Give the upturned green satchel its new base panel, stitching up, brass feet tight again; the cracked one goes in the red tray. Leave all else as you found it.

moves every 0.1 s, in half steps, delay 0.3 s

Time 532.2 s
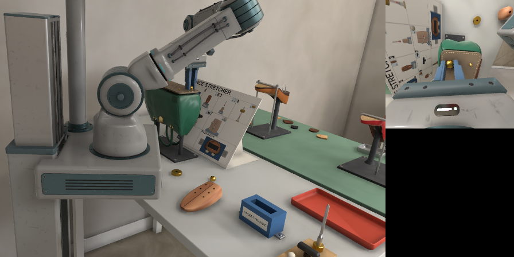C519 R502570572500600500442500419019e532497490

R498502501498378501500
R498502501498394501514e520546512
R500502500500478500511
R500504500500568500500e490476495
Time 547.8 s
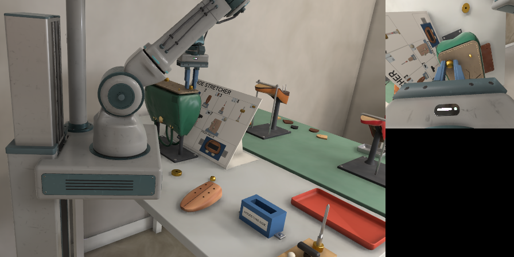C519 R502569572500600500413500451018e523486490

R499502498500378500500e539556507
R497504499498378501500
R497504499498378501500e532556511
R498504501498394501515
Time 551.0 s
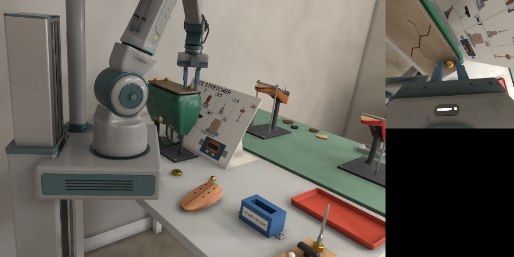C519 R502569572500600500600500510030e487466497

R499500498500492500470
R500500500500450500500e518504495
R500500500498404501500
R500500500498382501500
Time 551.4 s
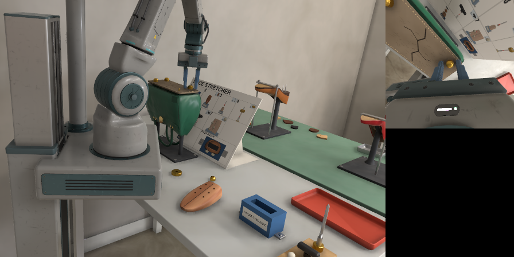C519 R502569572500600500600500505030e486466497

R499500498500380500500e532510490
R499500498500380500500
R497500499498378501500
R497502499498378501500e541516491
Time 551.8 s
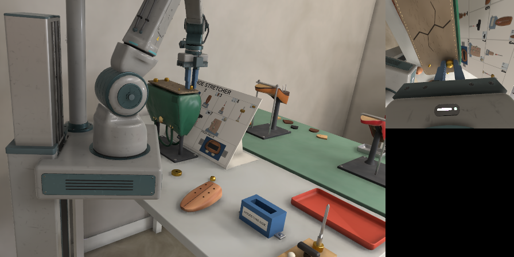C519 R502569572500600500581500558018e491467496

R497502499498378501500
R497502499498378501500e550524490
R499502498498380501500
R499502498498380501500e554530490
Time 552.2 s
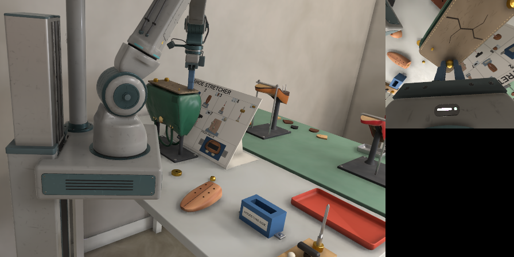C519 R502569572500600500495500600018e498470494

R499502498498378501500
R499502498498378501500e557538493
R497502499498380501500
R499502498498380501500e554546496
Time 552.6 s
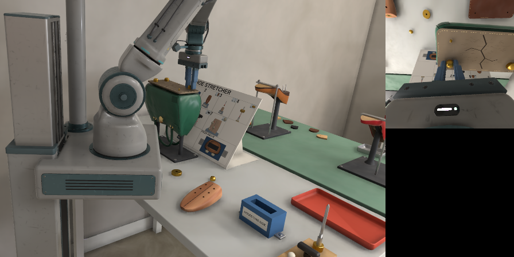C519 R502569572500600500427500568018e508475491

R499502498500378500500
R499502498500378500500e553552499
R499502498499378498500
R499502498500380500500e546554504
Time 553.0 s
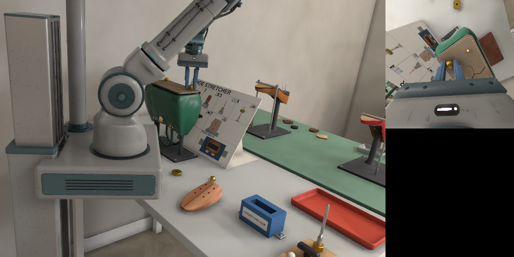C519 R502569572500600500403500475018e520483490

R499502498498380501500
R499504498498378501500e539558507
R499504498500378500500
R499504498500380500500e531556509
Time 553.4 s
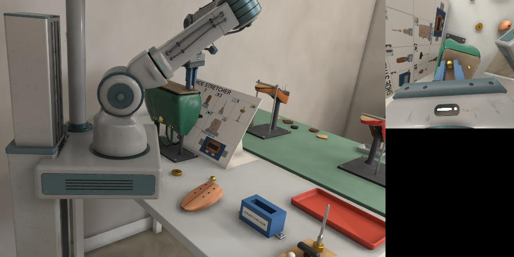C519 R502569572500600500458500409018e530494490

R498502501497380499500
R498498501497378499500e525552514
R498496501500386500500
R500496500501428502500
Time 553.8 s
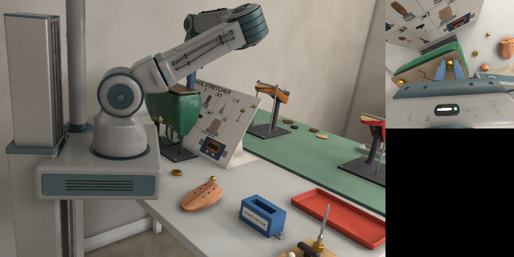C519 R502569572500600500544500410018e537505491

R499498498500472500500
hold
R500500500
hold
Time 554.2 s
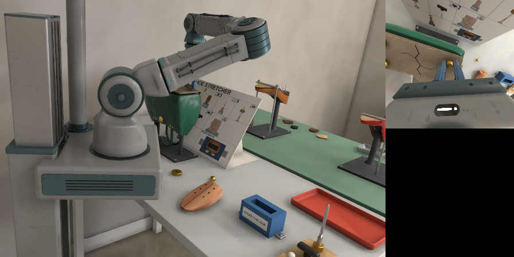C519 R502568572500600500590500456018e541513493

hold
R501478497500506500500
R506460489500516500500e495482487
R527456464500536500500
R549468438500556500500
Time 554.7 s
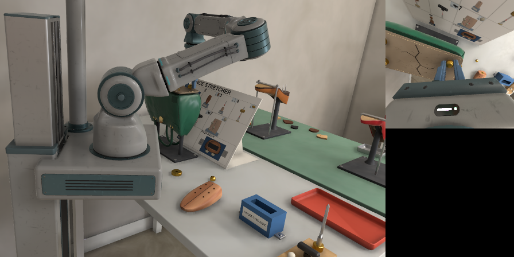C519 R502568572500600500590500457018e541513493

R565502419500574500500
R570540413500588500500e508490392
R565570419500596500500e506502404
R558586427500600500500e501502418
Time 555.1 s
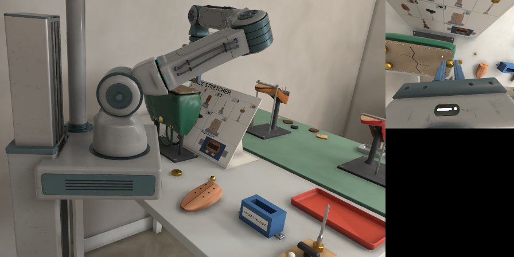C519 R507561565500600500577500436018e540508483

R550592436500602500500e496500433
R548596441500602500500e496500446
R547598444500602500500e496504456
R543598445500602500500e499506464
